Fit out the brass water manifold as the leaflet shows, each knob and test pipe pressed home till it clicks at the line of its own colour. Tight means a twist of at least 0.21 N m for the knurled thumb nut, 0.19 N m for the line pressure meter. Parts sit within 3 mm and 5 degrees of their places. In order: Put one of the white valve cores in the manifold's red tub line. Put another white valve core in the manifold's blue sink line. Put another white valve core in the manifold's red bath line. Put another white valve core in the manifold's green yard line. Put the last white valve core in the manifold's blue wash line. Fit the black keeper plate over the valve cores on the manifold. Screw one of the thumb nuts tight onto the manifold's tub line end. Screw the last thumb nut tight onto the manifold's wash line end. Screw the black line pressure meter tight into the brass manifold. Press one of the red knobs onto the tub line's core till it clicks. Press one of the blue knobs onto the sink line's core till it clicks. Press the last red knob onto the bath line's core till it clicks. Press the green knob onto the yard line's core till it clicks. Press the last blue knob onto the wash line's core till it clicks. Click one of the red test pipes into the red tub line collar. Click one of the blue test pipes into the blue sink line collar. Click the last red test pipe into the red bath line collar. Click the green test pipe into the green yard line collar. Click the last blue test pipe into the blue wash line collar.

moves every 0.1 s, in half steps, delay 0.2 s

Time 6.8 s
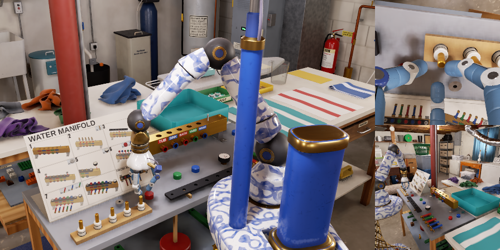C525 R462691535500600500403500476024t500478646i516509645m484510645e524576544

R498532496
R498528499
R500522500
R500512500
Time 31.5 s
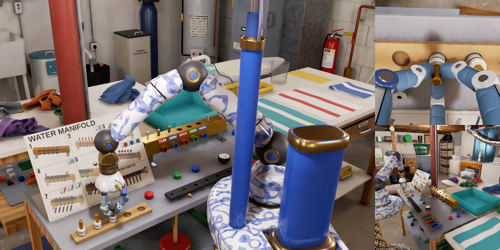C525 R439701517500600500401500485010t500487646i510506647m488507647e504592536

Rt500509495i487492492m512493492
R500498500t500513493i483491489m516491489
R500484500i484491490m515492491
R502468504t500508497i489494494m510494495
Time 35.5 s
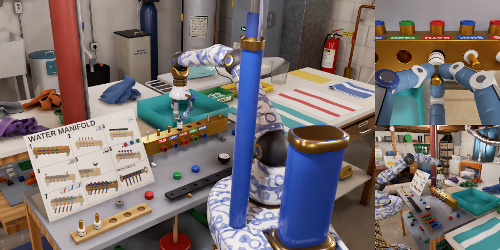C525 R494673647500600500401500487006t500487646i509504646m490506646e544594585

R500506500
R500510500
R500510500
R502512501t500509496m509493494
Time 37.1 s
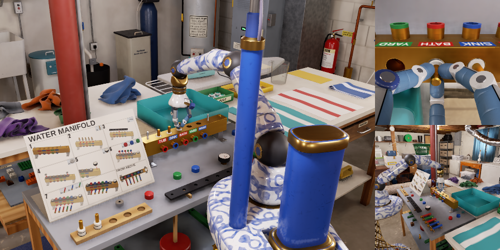C525 R493682647500600500401500487006t500487646i509504646m489505646e543597586

Rt500510495i490493494m510493494
Rt500511495i489492493m512492493
Rt500512494i487491492m513491492
Rt500509495i490493494m510493494
Rt500503499i497498499m503498499
Rt500499500i501500500m499500500
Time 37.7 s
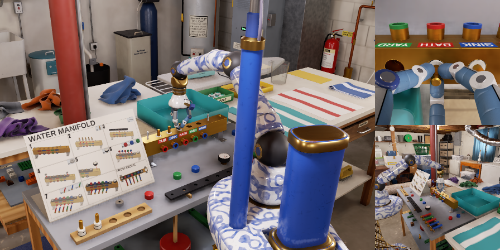C525 R493682646500600500401500487007t500487646i509504647m490505646e543597586

Rt500499500i501501500m499501500
Rt500498500i502501500m498501500
Rt500498500i502501500m498501500
Rt500493500i507505500m494503500
Rt500492500i509506500m493504500
Rt500494500m494504500
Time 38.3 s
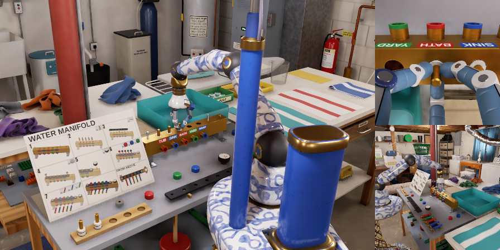C525 R493683647500600500401500487012t500485646i511506647m487507646e543597586

hold
R501496498
R501482498
R500466496
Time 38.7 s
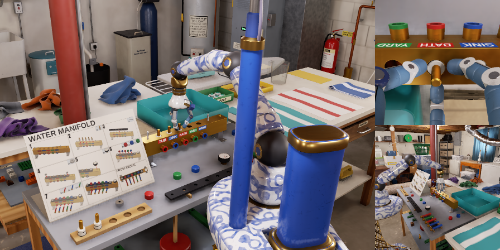C525 R493683647500600500401500487029t500477646i519511647m481511646e543597586

R494458480
R484458459
R474464429
R466472405
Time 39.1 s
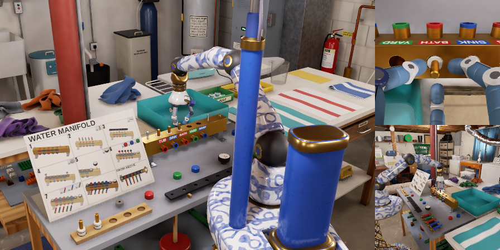C525 R493677645500600500401500487030t500477646i520511647m480511646e544594584

R460476389
R459480383
R455484381
R454488380
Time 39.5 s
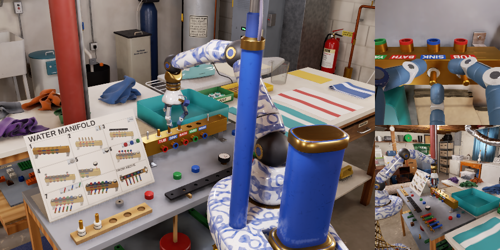C525 R486671626500600500401500487030t500477646i520511647m480511646e543583574

R454494380498498499500
R454502380
R451510380
R449516384
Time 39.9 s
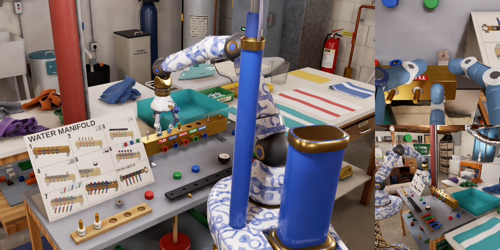C525 R478668605500600500401500487030t500477646i520511647m480511646e541576562

R448526388
R447532387
R446536389500498500500
R444536390
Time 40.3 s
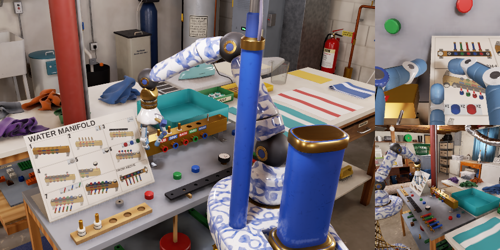C525 R467671580500600500401500486030t500477646i520511647m480511646e535574554

R443536389e446524484
R442534391e444528480
R442530391
R444528390499498502500
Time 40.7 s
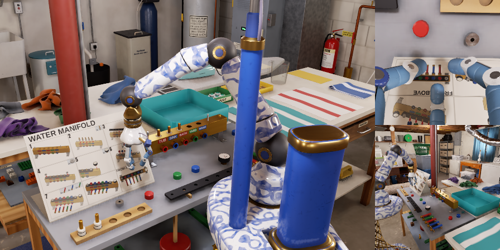C525 R453680553501600501401501486030t500477646i520511647m480511646e525578550

R447524394
R450520404
R455518414
R462516426
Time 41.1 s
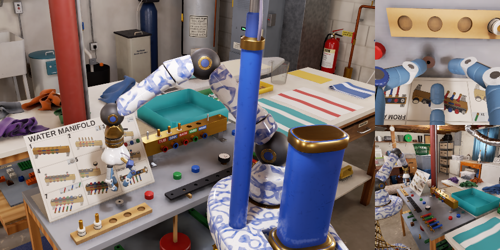C525 R441686530501600500401501485030t500477646i520511647m480511646e512585543

R467512436
R474510448
R482514465
R490516482
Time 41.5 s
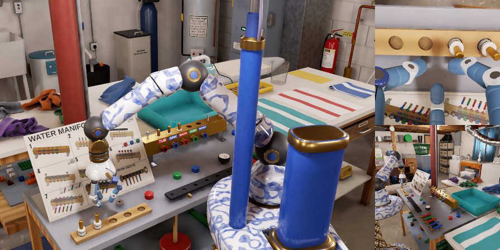C525 R433689516501600500401501485030t500477646i520511647m480511646e503592535

R497512493
hold
hold
R500498500
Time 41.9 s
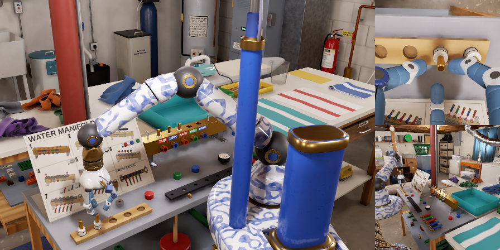C525 R430692509500600500401500485030t500477646i520511647m480511646e500596532

hold
R500502500
R496512500
R493524500
R493530500
R496530500
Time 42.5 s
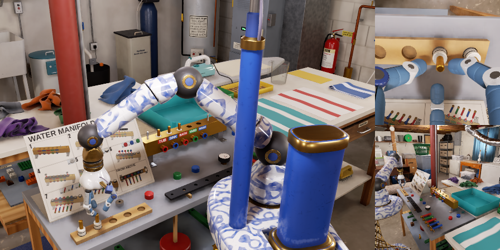C525 R430693509500600500401500485030t500477646i520511647m480511646e500596532

R498526499
R500520500
R502510501
hold
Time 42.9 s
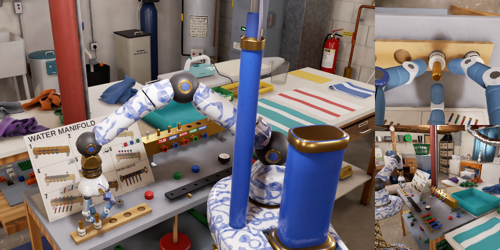C525 R428699509500600500401500485030t500477646i520511647m480511646e497600531

hold
Ri499499499
Rt500504500i495497499m503498500
Ri495498500
Rt500504500i496498500m504498500
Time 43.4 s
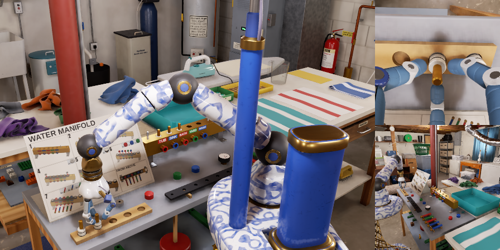C525 R429701509500600500401500485029t500477646i520511647m480511646e497600531

Rt500504500i496498500m504498500
Rt500504500i496497500m504498500
Rt500504500i496498500m504498500
Rt500504500i496498500m504498500
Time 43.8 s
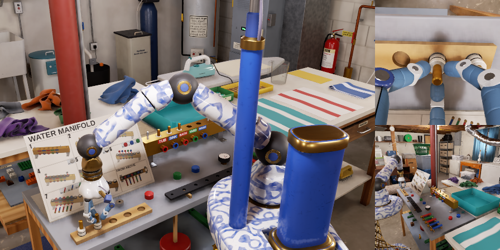C525 R429701509500600500401500485019t500482646i515509646m484509646e497600531

Rt500504500i496498500m504498500
Rt500504500i496497500m504498500
Rt500501499i499499499m501499499
Rt500505497i493496495m507496496
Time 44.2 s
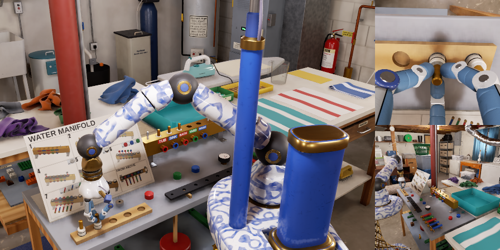C525 R429701509500600500401500485010t500487647i511506647m488507647e497600531

Rt500510495i487492491m513492492
Rt500512494i484491490m516491490
hold
R500488500
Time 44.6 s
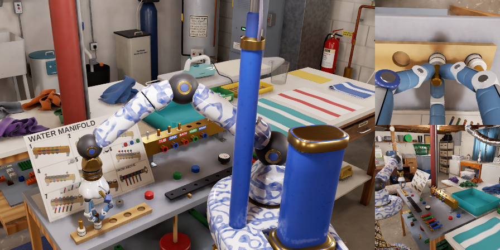C525 R429701509500600500401500485007t500488646i509505646m490506646e497600531

R500470500i486492491
R507460514
R520462539
R535466568
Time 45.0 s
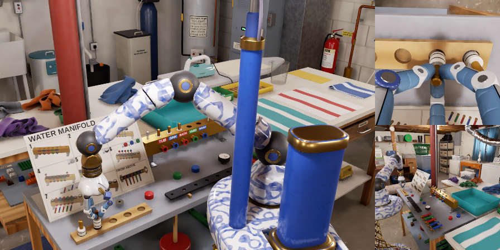C525 R428698509500600500401500485006t500488646i509505646m490506646e498599531

R550468589
R560468603
R566466612
R568464615
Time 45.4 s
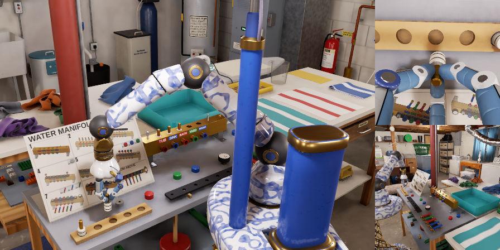C525 R435691521499600500401499485006t500488646i509505646m490506646e506590538

R570462614
R572462613
R573462611
R572464613
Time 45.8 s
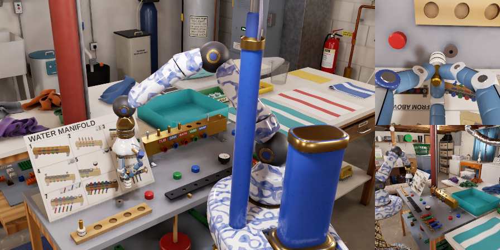C525 R449683545499600500401499485006t500488646i509505646m490506646e521580548

R571464612499502497500
R570466614
R570468614
R570472616
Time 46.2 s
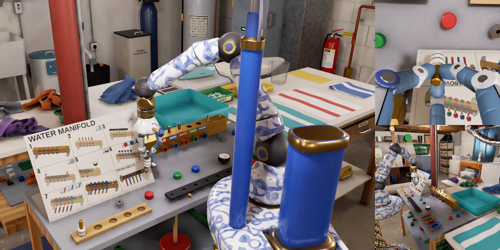C525 R467675571500600499401499485006t500488646i509505646m490506646e535574553

R569474618
R564478619
R561484620
R556490624503502499500
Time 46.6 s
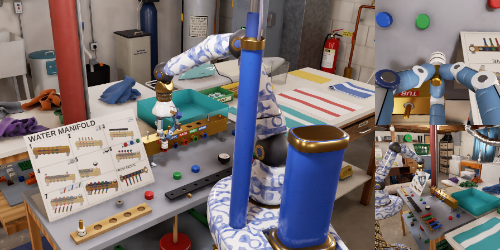C525 R482669596500600499401500485006t500488646i509505646m490506646e544572558

R552496626
R549500624
R545504619500500500500
R537508609
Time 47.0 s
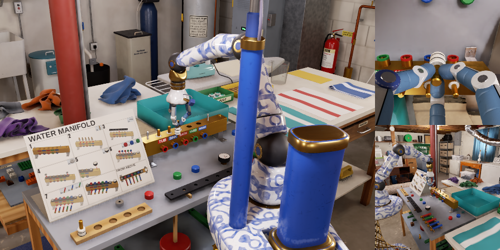C525 R492667619500600500401500486006t500488646i509505646m490506646e548577567

R530510600
R524510584
R521510571
R515512555
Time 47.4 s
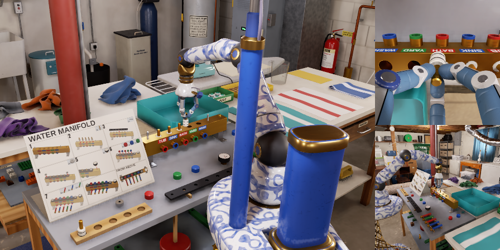C525 R501668645500600499401500486006t500488646i509505646m490506646e549587580

R508516536
R504514519
Rt500512494i487492492m514491491
hold
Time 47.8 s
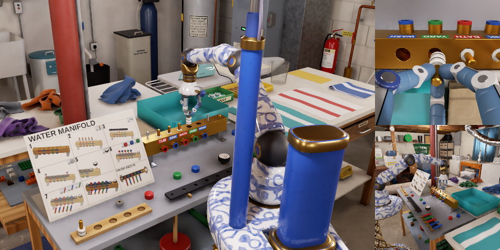C525 R504671654500600499401500486006t500488646i509505646m490506646e548596587

hold
R498500499503500499500
R500502496506500499500
R502504494508500498500
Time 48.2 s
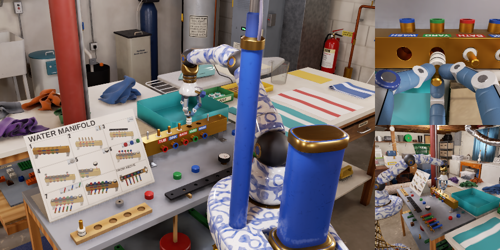C525 R505672655500600500401500486006t500488646i509505646m490506646e548597588

R502506497
R501508498
R500510500
R500510500
